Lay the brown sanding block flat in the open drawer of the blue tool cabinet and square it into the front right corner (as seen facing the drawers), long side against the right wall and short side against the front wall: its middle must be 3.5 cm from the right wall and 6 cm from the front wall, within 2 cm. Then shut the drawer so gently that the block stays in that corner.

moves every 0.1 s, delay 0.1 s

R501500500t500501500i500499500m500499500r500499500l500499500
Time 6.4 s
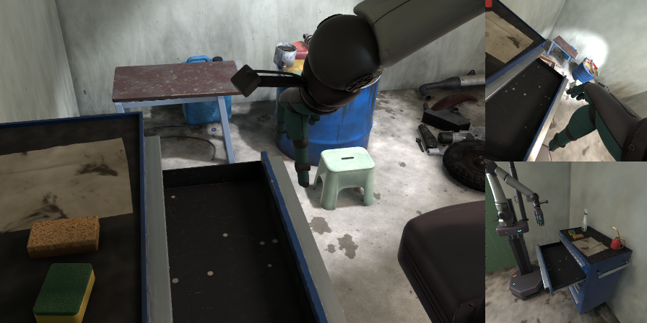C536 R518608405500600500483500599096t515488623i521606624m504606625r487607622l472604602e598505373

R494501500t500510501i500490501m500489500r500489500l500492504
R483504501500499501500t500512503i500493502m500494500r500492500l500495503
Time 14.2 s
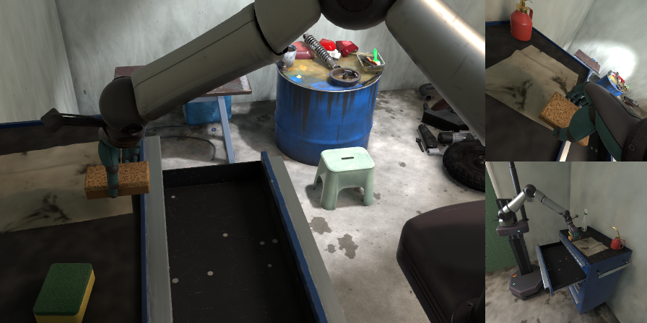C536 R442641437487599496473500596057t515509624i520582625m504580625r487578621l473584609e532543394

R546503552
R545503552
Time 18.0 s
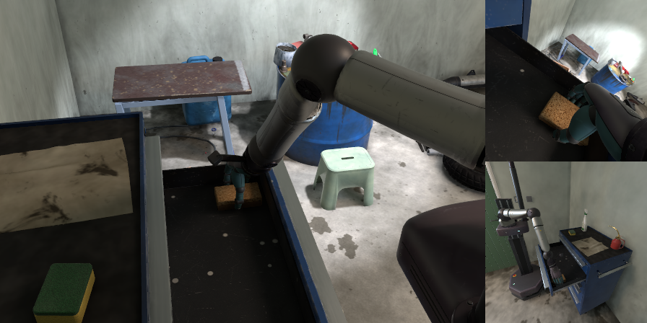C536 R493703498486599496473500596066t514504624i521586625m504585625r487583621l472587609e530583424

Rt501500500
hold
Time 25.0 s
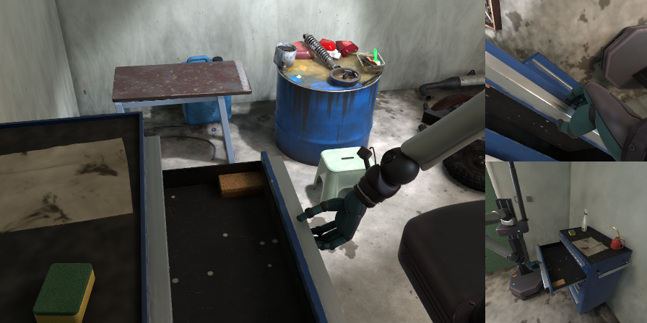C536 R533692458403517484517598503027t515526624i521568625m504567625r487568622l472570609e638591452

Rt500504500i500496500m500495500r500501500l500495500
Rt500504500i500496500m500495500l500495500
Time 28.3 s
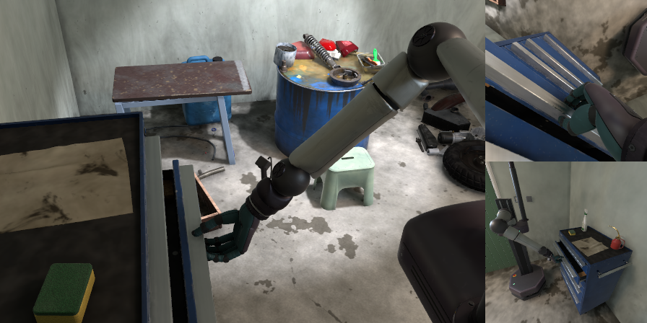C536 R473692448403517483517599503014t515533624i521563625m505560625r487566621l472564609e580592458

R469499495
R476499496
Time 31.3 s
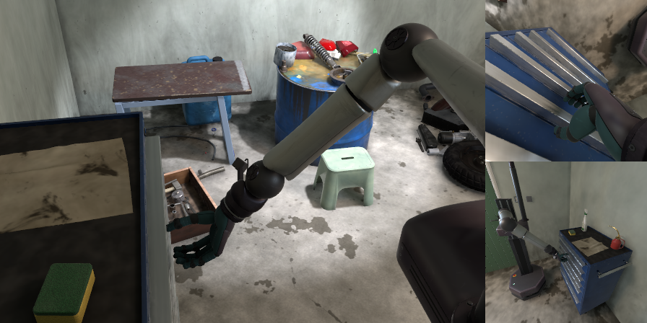C536 R468691447403517484517598503071t515504625i521590626m504590626r488591622l472592608e576590457

R552488507
R545489506
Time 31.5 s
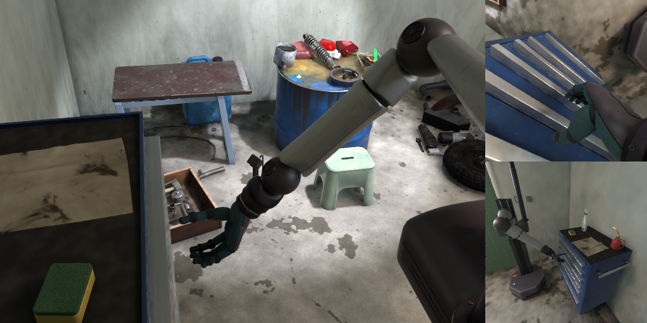C536 R477689449403517484517598503080t515499624i521594625m504594625r488595622l472596607e585588459

R531492503
hold
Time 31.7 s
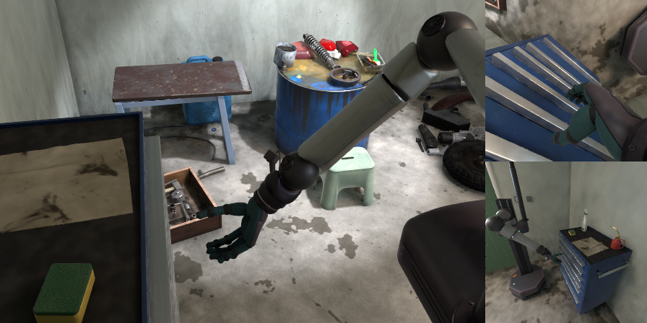C536 R483688449403517484517598503081t515499624i521594625m504594625r488595622l472596607e588587459

hold
hold
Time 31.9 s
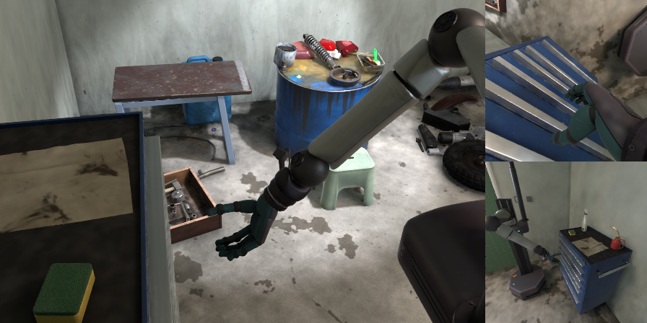C536 R486687450403517484517598503081t515499624i521594625m504594625r488595622l472596607e592586460

hold
hold
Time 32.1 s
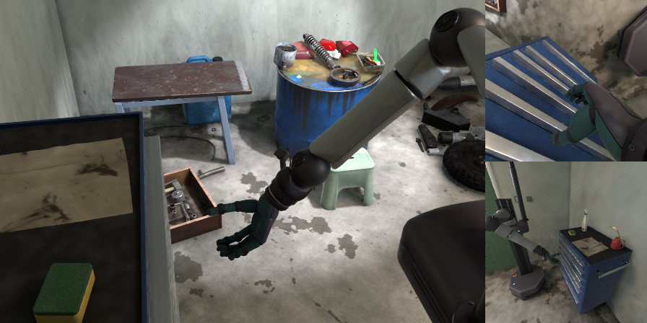C536 R486687450403517484517598503081t515499624i521594625m504594625r488595622l472596607e592586460

hold
hold
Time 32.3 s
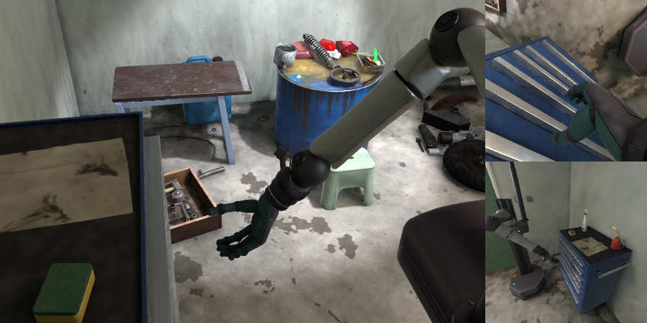C536 R486687450403517484517598503081t515499624i521594625m504594625r488595622l472596607e592586460

hold
hold
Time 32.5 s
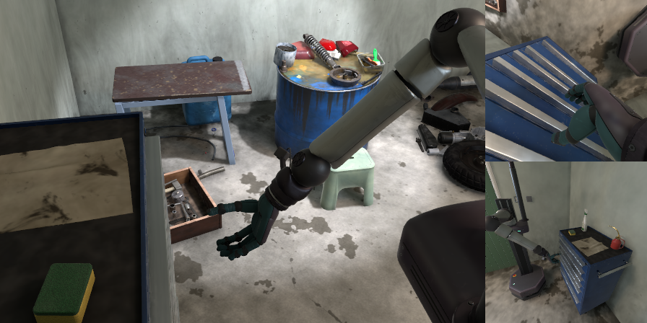C536 R486687450403517484517598503081t515499624i521594625m504594625r488595622l472596607e592586460

hold
hold
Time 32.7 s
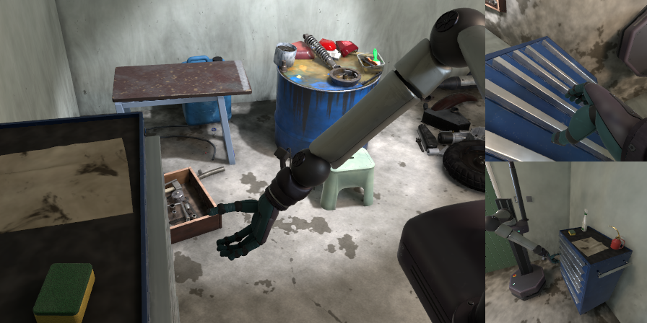C536 R486687450403517484517598503081t515499624i521594625m504594625r488595622l472596607e592586460

done
